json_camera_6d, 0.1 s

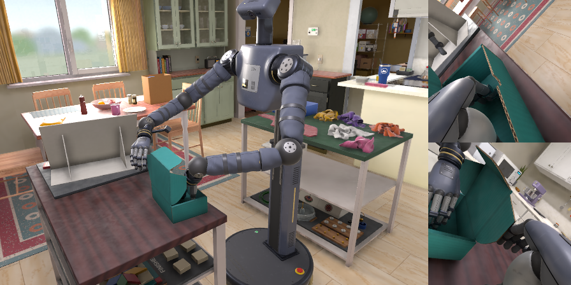R -291 103 1303, 3 100 -8, 1 -8 -100, 66, tips 15 6 124, 21 87 126, 4 87 125, -13 88 122, -28 90 109. L -106 235 1211, -7 95 32, 50 31 -81, 93, tips 14 9 124, 20 -97 127, 4 -101 125, -12 -102 121, -27 -101 104. Base. Camera 1468, -2 -94 -34
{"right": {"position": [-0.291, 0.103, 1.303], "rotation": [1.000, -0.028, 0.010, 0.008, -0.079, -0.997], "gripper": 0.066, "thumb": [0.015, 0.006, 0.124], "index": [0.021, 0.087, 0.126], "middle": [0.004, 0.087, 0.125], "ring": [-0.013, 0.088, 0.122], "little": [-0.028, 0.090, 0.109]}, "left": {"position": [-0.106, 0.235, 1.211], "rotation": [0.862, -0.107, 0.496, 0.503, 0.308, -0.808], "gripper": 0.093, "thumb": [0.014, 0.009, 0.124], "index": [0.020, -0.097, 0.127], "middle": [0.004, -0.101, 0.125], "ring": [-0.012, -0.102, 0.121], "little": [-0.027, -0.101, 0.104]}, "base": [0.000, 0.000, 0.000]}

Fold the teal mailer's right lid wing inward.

{"right": {"position": [-0.268, 0.102, 1.314], "rotation": [0.999, -0.016, -0.031, -0.033, -0.090, -0.995], "gripper": 0.066, "thumb": [0.015, 0.006, 0.124], "index": [0.021, 0.087, 0.126], "middle": [0.004, 0.088, 0.125], "ring": [-0.013, 0.088, 0.122], "little": [-0.028, 0.090, 0.109]}, "left": {"position": [-0.102, 0.248, 1.214], "rotation": [0.862, -0.119, 0.493, 0.504, 0.304, -0.809], "gripper": 0.078, "thumb": [0.015, 0.001, 0.126], "index": [0.020, -0.098, 0.126], "middle": [0.004, -0.100, 0.126], "ring": [-0.012, -0.101, 0.121], "little": [-0.027, -0.102, 0.104]}, "base": [0.000, 0.000, 0.000]}
